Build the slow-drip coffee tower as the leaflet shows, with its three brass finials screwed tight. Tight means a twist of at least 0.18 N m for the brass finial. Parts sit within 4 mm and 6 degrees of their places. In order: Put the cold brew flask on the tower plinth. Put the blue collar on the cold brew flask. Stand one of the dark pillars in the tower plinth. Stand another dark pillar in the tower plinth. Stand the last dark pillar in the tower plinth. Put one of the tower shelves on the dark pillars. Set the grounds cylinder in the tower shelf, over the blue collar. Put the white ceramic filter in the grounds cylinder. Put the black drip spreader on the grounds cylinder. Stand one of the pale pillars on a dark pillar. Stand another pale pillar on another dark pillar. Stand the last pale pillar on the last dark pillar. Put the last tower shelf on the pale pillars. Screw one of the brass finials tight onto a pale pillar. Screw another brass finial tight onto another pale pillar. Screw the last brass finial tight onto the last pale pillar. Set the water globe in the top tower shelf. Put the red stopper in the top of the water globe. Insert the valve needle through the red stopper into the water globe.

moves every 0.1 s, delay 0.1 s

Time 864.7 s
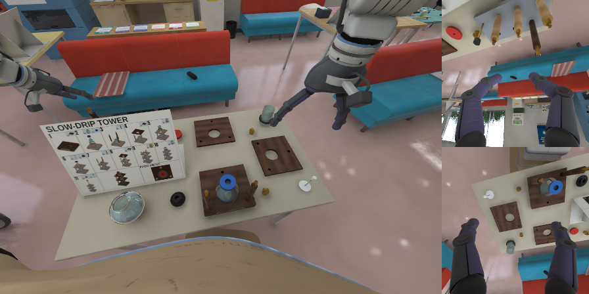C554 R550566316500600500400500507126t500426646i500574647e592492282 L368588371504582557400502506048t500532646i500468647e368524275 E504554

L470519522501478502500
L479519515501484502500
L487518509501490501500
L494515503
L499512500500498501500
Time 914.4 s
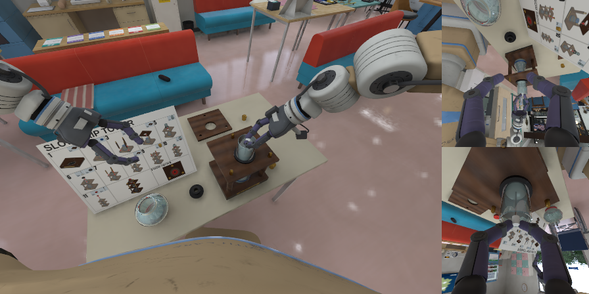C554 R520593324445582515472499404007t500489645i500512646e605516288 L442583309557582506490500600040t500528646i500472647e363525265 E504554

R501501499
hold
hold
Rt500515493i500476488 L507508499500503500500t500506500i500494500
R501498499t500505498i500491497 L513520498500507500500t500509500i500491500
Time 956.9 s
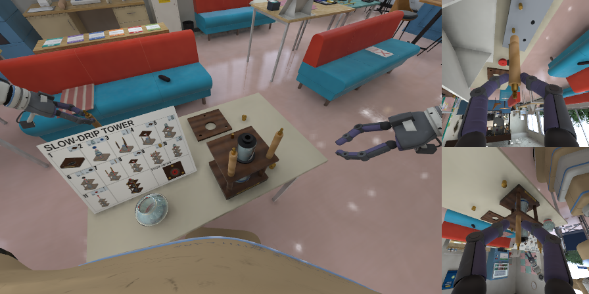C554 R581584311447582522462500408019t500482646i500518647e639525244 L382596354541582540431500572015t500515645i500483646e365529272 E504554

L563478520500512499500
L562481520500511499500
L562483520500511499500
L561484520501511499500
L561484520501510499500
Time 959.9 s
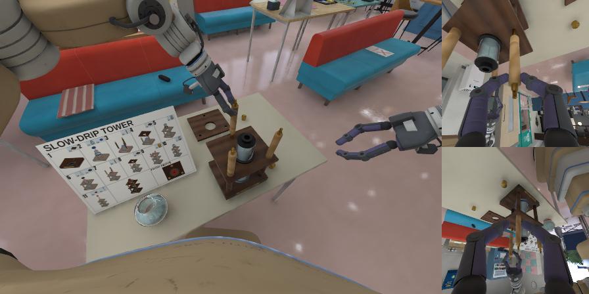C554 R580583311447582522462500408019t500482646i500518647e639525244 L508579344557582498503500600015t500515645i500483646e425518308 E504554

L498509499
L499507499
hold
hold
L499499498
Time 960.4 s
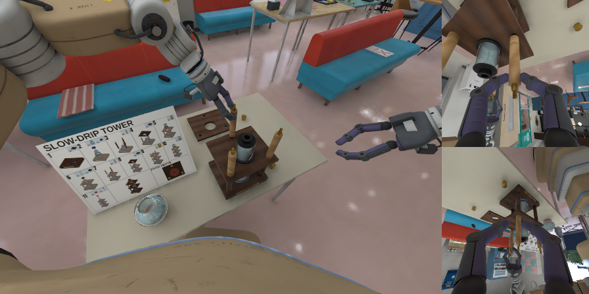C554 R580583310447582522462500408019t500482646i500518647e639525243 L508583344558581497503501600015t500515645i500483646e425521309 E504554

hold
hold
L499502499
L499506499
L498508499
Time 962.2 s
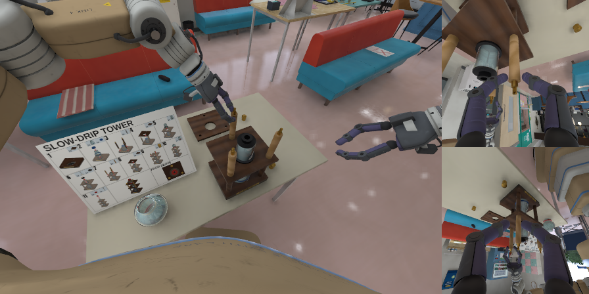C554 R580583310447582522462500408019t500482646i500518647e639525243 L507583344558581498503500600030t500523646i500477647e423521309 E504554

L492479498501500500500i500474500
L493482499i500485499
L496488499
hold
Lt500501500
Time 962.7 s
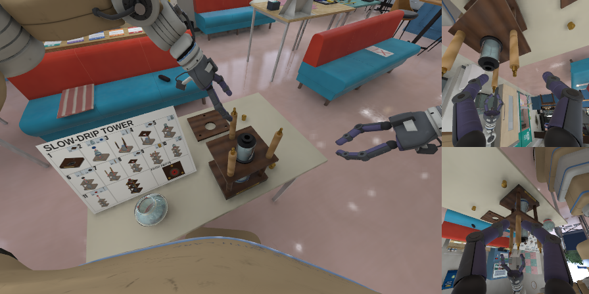C554 R580583311447582522462500408019t500482646i500518647e639525244 L504574345558581499503499600099t500558646i500443647e421516308 E504554

hold
hold
hold
L497499498
L496500498
hold
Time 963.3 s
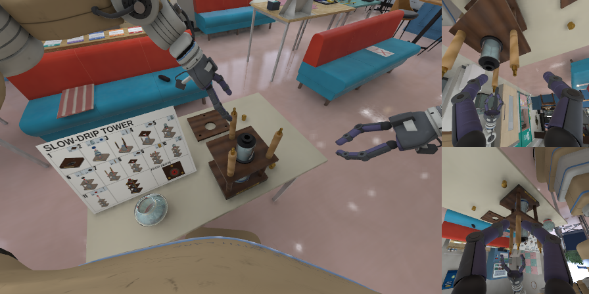C554 R580583311447582522462500408019t500482646i500518647e639525244 L504574344558582499503500600100t500559646i500442647e421516307 E504554

hold
hold
B501498497
B505490485
B510478468
B515466452
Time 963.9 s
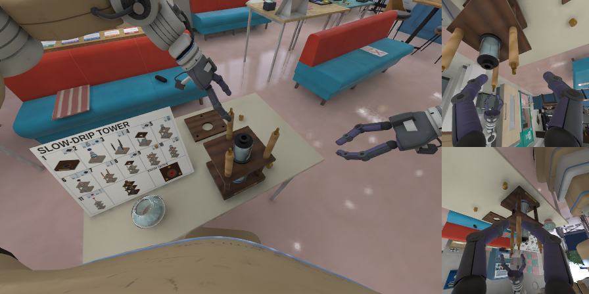C554 R581583311447582522462500408019t500482646i500518647e639525245 L504574345558581499503499600100t500559646i500442647e420516307 E504554

L505499499 B518458441
B520455437
B518458441
B515466451
B510479469
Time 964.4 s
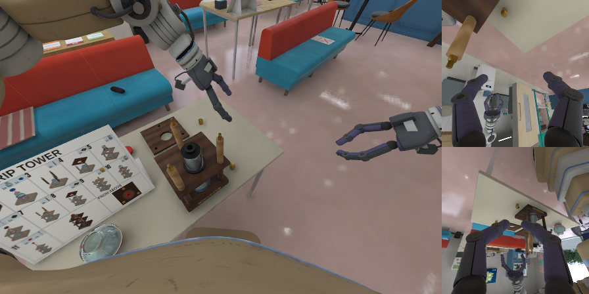C554 R580584310447582522462500408019t500482646i500518647e636525245 L504574344558582498503500600100t500559646i500442647e417516304 E504554

B506491486
B508494487
B517492476
B526487463
B533483453
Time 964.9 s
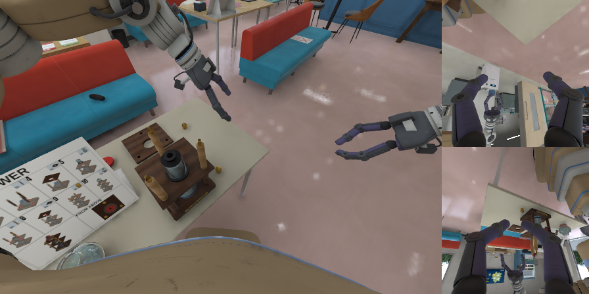C554 R581583311447582522462500408019t500482646i500518647e639525245 L504574345558581499503499600100t500559646i500442647e420516306 E504554

B537480447
B538480446
B534482451
B529485459
B520490471
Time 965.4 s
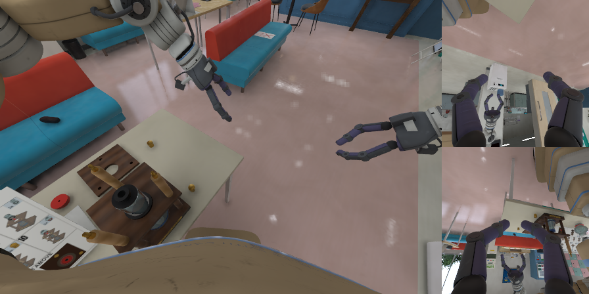C554 R580584310447582522462500408019t500482646i500518647e637525243 L504574344558582498503500600100t500559646i500442647e418516304 E504554

B511495485
hold
hold
hold
hold
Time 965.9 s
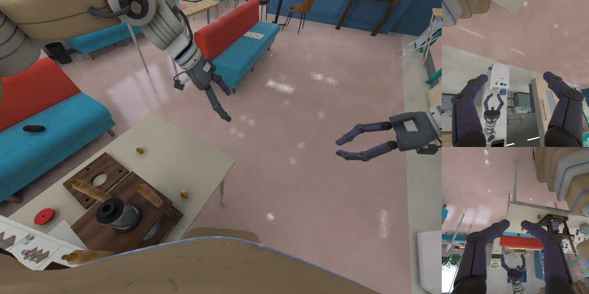C554 R580583310447582522462500408019t500482646i500518647e639525243 L504574344558581499503499600100t500559646i500442647e420516308 E504554

L489503498500496501500
L475508496500492502500
L459513494500489502500
L448518493500489503500
L440522491499488503500
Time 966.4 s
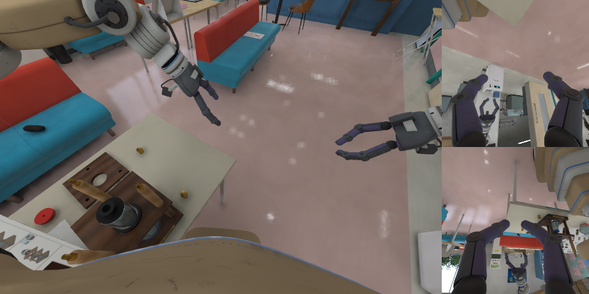C554 R580583310447582522462500408019t500482646i500518647e639525244 L492579343556583506491499600100t500559646i500442647e411518306 E504554

L437523491499489503500
L436524491499489503500
L436524491499490503500e457511474
L436524491498490503500
L437523491498490503500
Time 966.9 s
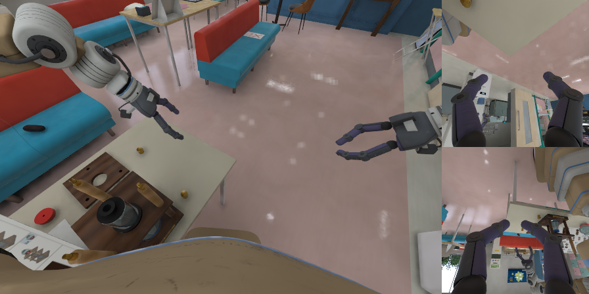C554 R581583311447582522462500408019t500482646i500518647e639525244 L460591339549586515472499596100t500559646i500442647e385525295 E504554

L436524492498489503500
L437524492499490503500
L437524491499490503500
L437524491499490503500
L437525492498490503500
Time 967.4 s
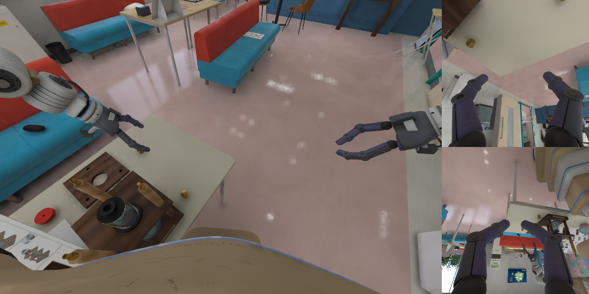C554 R581583311447582522462500408019t500482646i500518647e639525244 L427604336542588521454500589100t500559646i500442647e368532278 E504554

L439525492498490503500
L438525492498489503500
L438525492499489503500
L438526492499490503500
L438527491499490503500
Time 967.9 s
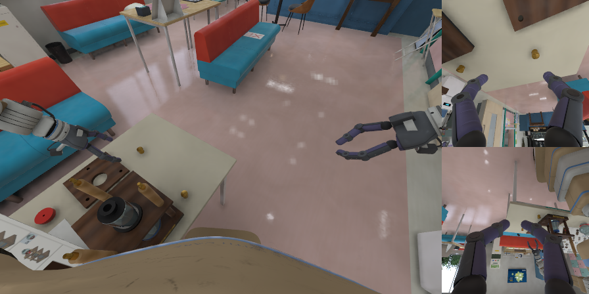C554 R581583311447582522462500408019t500482646i500518647e639525244 L395618332534590526439501579100t500559646i500442647e361537264 E504554

L440527492498489503500
L441528492498489503500e501502500
L442530493498489503500
L445531495499488503500
L455532495498489503500
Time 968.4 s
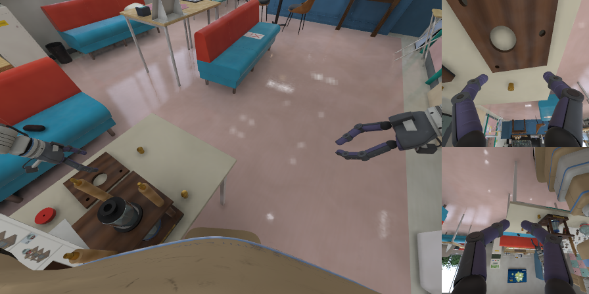C554 R581583311447582522462500408019t500482646i500518647e640525244 L363634328526593527425501566100t500559646i500442647e360540262 E504554

L466531497498490503500
L482525500499493502500
L494518501500496502500
L501509501
hold
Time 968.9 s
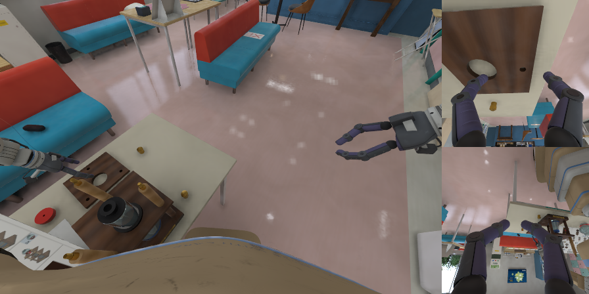C554 R581583311447582522462500408019t500482646i500518647e640525244 L351648328520594528417500557100t500559646i500442647e364548269 E504554

L502499500500499500500
hold
hold
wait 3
L502497500
L503497501
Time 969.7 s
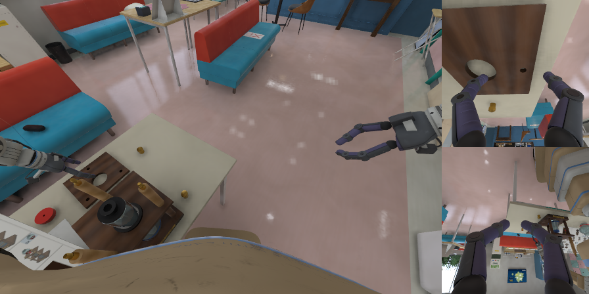C554 R581583311447582522462500408019t500482646i500518647e640525244 L351648328519594528417500556100t500559646i500442647e364548269 E504554

hold
hold
hold
L501507499t500494500i500505500
L502515500
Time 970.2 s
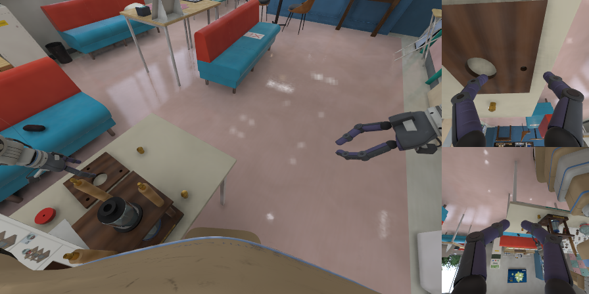C554 R581583311447582522462500408019t500482646i500518647e640525244 L352648329519594528417500556100t500559646i500442647e364548269 E504554

L502517501501500500500i500505500
L502512502i500505500
L501506500i500505500
Lt500499500i500505500
Lt500497500i500506500
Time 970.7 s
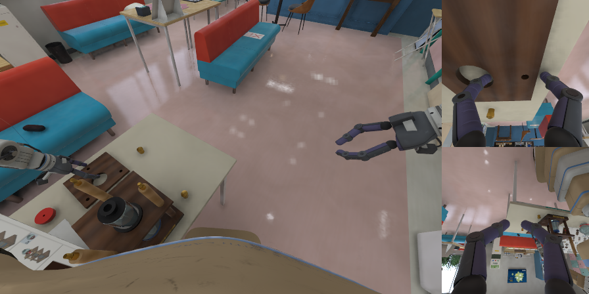C554 R581583311447582522462500408019t500482646i500518647e640525244 L352654329520594529417500556088t500553646i500448646e367553272 E504554

Lt500496500
Lt500496500i500506501
Lt500496500i500506501
L500500499
Lt500498500
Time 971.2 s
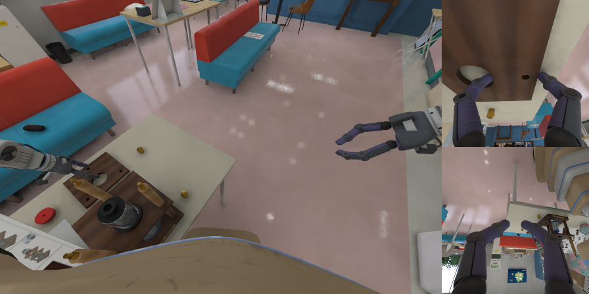C554 R581583311447582522462500408019t500482646i500518647e639525244 L352654329520594528417500556080t500548646i500452646e367553272 E504554

Lt500502500
hold
Li500505500
Lt500494500i500509500
Lt500484499i500523498
Lt500474497i500536494
Lt500475496i500536492
Lt500474496i500537492
Li500538491
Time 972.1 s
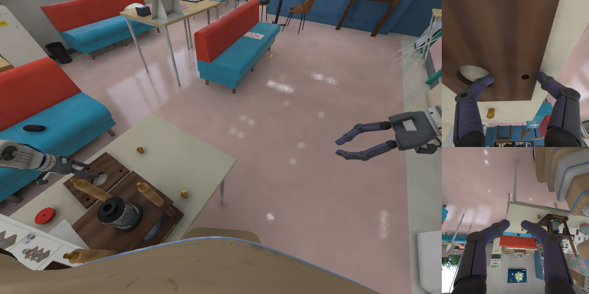C554 R581583311447582522462500408019t500482646i500518647e639525244 L352654329520594528417501556072t500545646i500456646e367553272 E504554

hold
L500499499
L500492499
L501483499
L508472500
L518464502
L530457504
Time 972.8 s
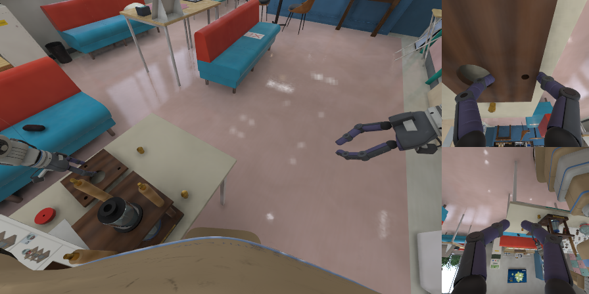C554 R581583311447582522462500408019t500482646i500518647e640525244 L355647330519594529417500555072t500545646i500456646e365549269 E504554

L539452506
L545449507
L548447508
L549449507499500499500
L550450507
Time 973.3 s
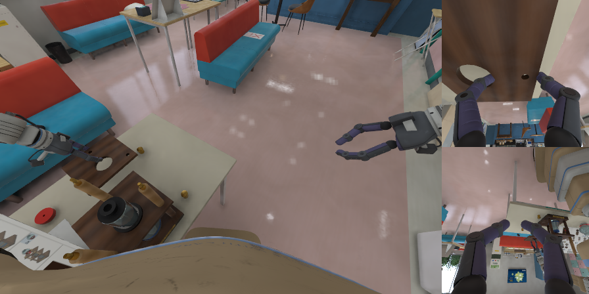C554 R581583311447582522462500408019t500482646i500518647e640525244 L375623333518594529417499555072t500545646i500456646e360539261 E504554

L552451506
Re500500501 L552453505e509483521
L555453503
L555456500
L557457498e517477528
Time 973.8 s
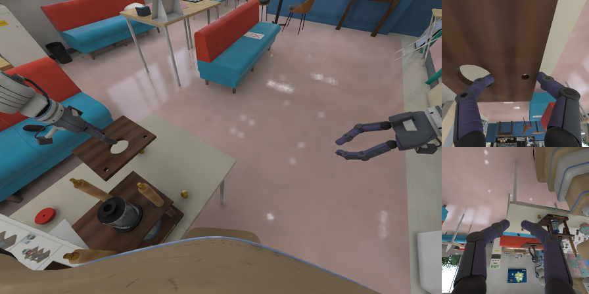C554 R581583311447582522462500408019t500482646i500518647e639525244 L401600336518594529417499555072t500545646i500456646e363532268 E504554

L559458496e522465528
L559459494e527455525
L558460493e531453522
L558459493e537452520
L557460493e540456517
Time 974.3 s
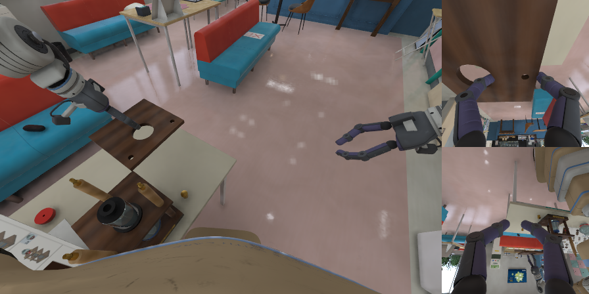C554 R580583311447582522462500408019t500482646i500518647e639525244 L431580334518594529417499555072t500545646i500456646e374514280 E504554

L550465493e537466514
L544470494e533476512
L534476495e527483509
L522484496e518489505
L510491498
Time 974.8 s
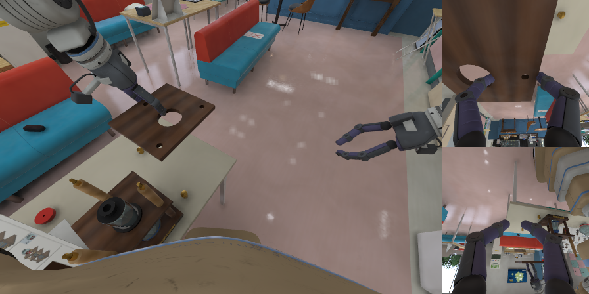C554 R580584311447582522462500408019t500482646i500518647e639525244 L453565332518594529417499555072t500545646i500456646e391497287 E504554

L503496499500501499500
hold
hold
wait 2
L498499498
L497499498
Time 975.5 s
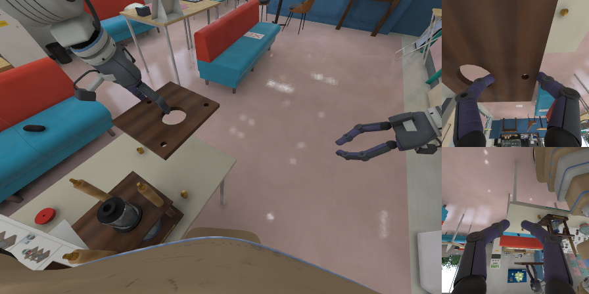C554 R580584311447582522462500408019t500482646i500518647e639525244 L455564332519594529417499556072t500545646i500456646e394495287 E504554

hold
hold
hold
B498501500
B490506500
B478513500
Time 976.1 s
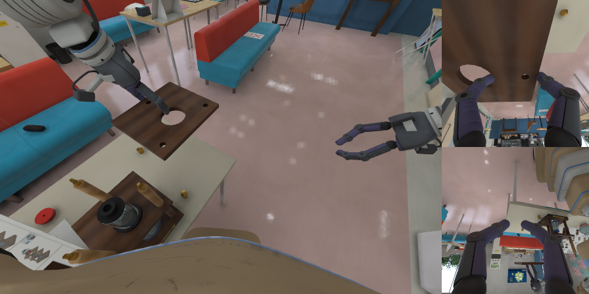C554 R580584311447582522462500408019t500482646i500518647e639525243 L454564331519594529417500556072t500545646i500456646e393496287 E504554

B467519500
B458525500
B450529500
B445532501
B444532501
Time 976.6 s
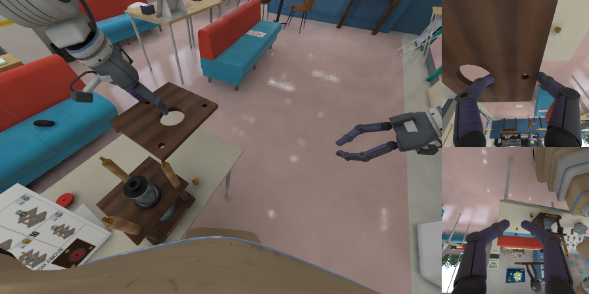C554 R580583310447582522462500408019t500482646i500518647e639525243 L454564331519594529417499556072t500545646i500456646e392496286 E504554

L500499499 B445532500
B447530500
B455526501
B464521501
B474516500
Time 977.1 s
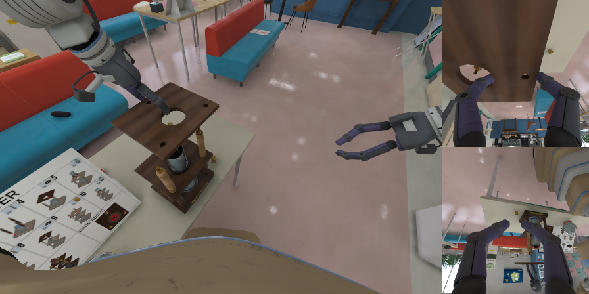C554 R581583311447582522462500408019t500482646i500518647e640525245 L455564332519594529417499556072t500545646i500456646e394496288 E504554

B485509500
hold
hold
hold
hold
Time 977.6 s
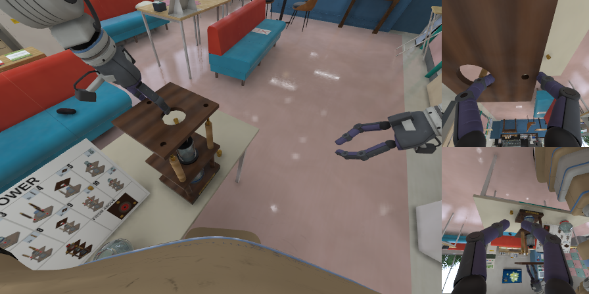C554 R581584311447582522462500408019t500482646i500518647e639525244 L455564332519594529417500556072t500545646i500456646e393496288 E504554

hold
hold
hold
L499500499
L499506501
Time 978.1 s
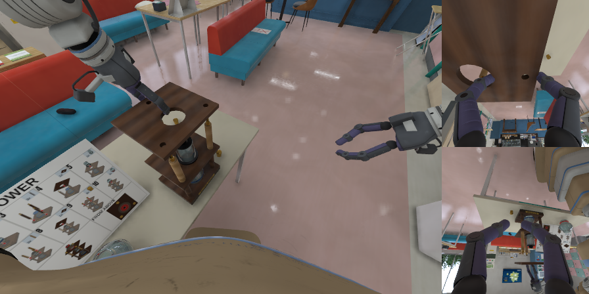C554 R580584311447582522462500408019t500482646i500518647e639525244 L454564331519594529417499556072t500545646i500456646e393496287 E504554

L499512502
L499514502
L499511500
hold
L499500498
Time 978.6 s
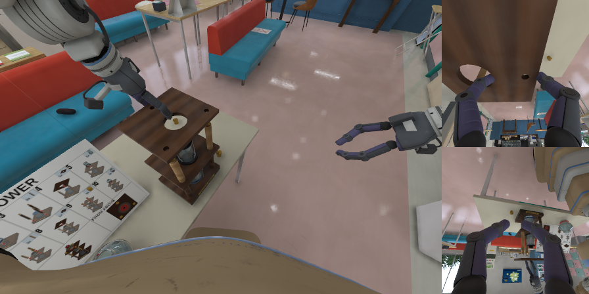C554 R580584311447582522462500408019t500482646i500518647e639525244 L454570332519594528417499556072t500545646i500456646e393499289 E504554

hold
hold
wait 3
L498498498
hold
hold
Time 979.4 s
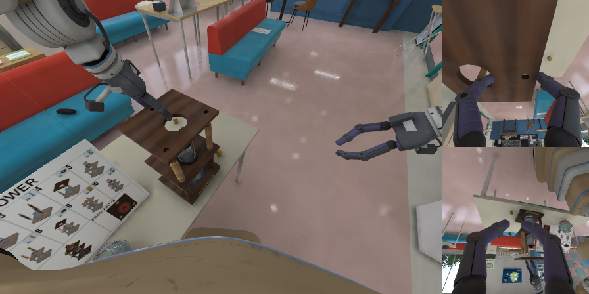C554 R580584311447582522462500408019t500482646i500518647e639525244 L454570332519594529417499556072t500545646i500456646e393499289 E504554

hold
L500503500499499499500
L501507501497499500500
L500508500
L500507499499500499500
L499506499
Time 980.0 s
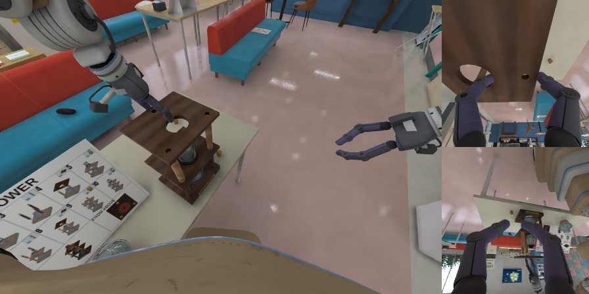C554 R580584311447582522462500408019t500482646i500518647e639525244 L455573333518595526417501555072t500545646i500456646e394500291 E504554

L498506498
hold
L499500499
hold
hold
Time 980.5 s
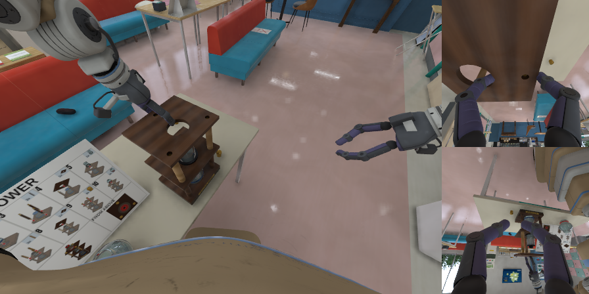C554 R580584311447582522462500408019t500482646i500518647e639525244 L455576333519595526417501555072t500545646i500456646e393502291 E504554

L499502498
L499507498
L499510499
L499509499
L499505499
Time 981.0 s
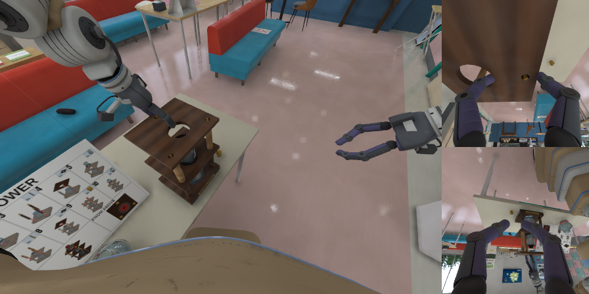C554 R580584311447582522462500408019t500482646i500518647e639525244 L455579333519595526416501555072t500545646i500456646e393504292 E504554

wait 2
Lt500487499i500520498
L499499499t500501500i500500501
L499499499500500500500t500502500i500498500
Lt500504500i500496500
Lt500509500i500490500
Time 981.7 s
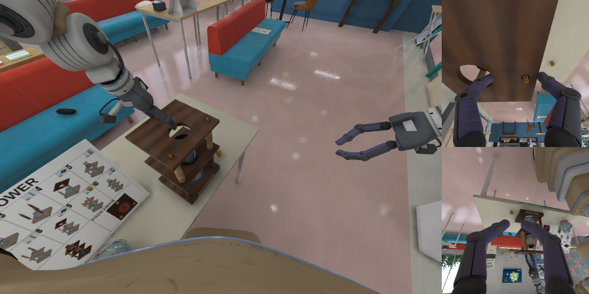C554 R580584311447582522462500408019t500482646i500518647e639525244 L455580333519595527417501555077t500547646i500453647e393504293 E504554

Lt500509500i500490500
Lt500506500i500494500
L499497498500500501500
L498490497
L496483497
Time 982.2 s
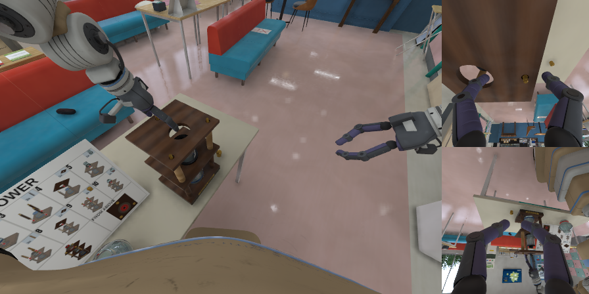C554 R580584311447582522462500408019t500482646i500518647e639525244 L454580333518595526417500555095t500556646i500445647e393504293 E504554

L487479500500501500500
L474479505499503501500e488492486
L458482511498505502500e483493482
L445487516497506503500e483495482
L439498518496507503500e484502487
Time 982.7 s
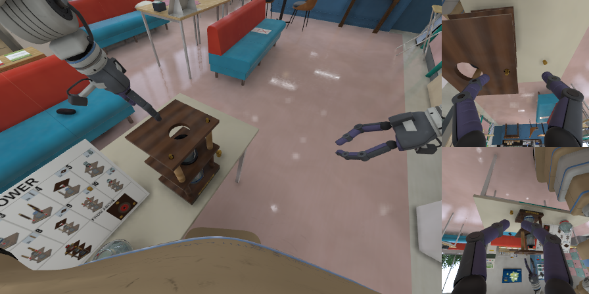C554 R580584311447582522462500408019t500482646i500518647e639525244 L442571336518596524419500559095t500556646i500445647e388500287 E504554

L436508519496507503500t500499500e488506493
L437519517496507504500
L439527515497507504500
L441533513497507505500
L442537510497506505500
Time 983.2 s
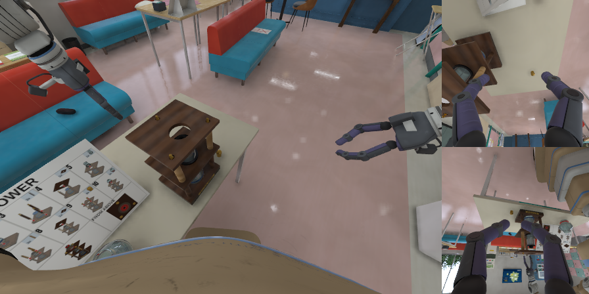C554 R581584311447582522462500408019t500482646i500518647e639525244 L410579345516598514428502569094t500555646i500445647e381504283 E504554

L442539507498506505500
L443540504498506505500e498527512
L446541497498507505500e496530510
L448544488497507505500e494531506
L453543479498506505500e488529497
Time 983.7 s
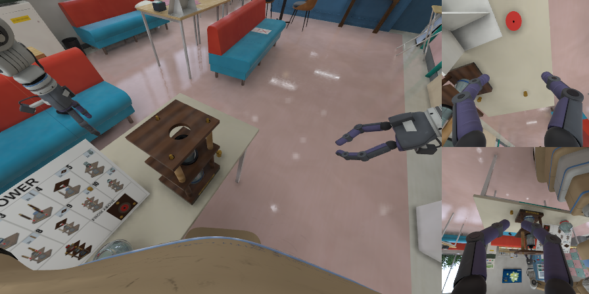C554 R581584311447582522462500408019t500482646i500518647e639525244 L382600346511599507437501577094t500555646i500445647e379517287 E504554

L455545471498506505500e482530489
L460544466498506504500e481528485
L461544463498506504500e481528483
L462543462498506504500e485527482
L465542464499506504500e486527483
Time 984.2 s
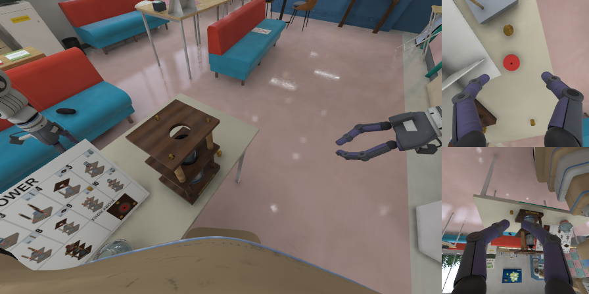C554 R581584311447582522462500408019t500482646i500518647e640525244 L360623331504600502446501584094t500555646i500445647e371531282 E504554

L472538470499505503500
L479533477499503503500
L488524486500502502500
L495517493
L499508497
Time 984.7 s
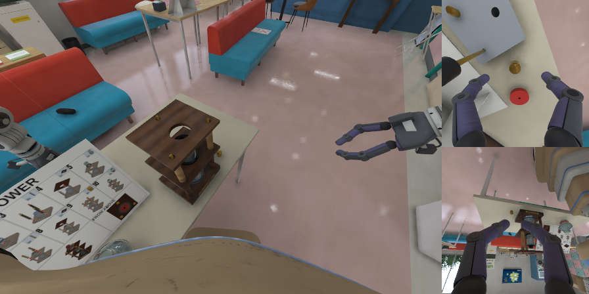C554 R581584311447582522462500408019t500482646i500518647e640525244 L348641319500600500452500588094t500555646i500445647e367542276 E504554

hold
L500498499500500500500
hold
hold
hold
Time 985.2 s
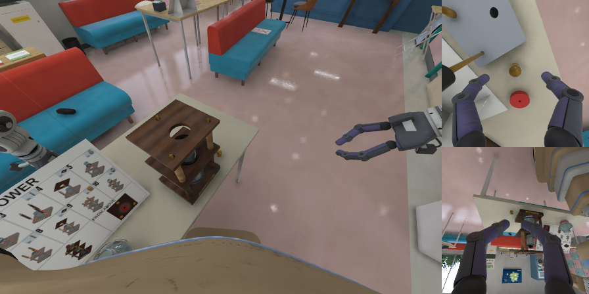C554 R581584311447582522462500408019t500482646i500518647e640525244 L348643319500600500452500588094t500555646i500445647e367543276 E504554

hold
L502498499
hold
L502498499
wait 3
L501509499t500489500i500512500
